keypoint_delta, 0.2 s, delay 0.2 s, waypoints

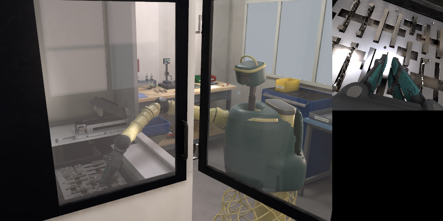R -344 866 1525, -42 88 -23, -47 1 88, 14. Base. Camera 961, 0 29 96, 100 1 0

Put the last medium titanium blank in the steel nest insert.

R500506500492500512506500488 B500500500
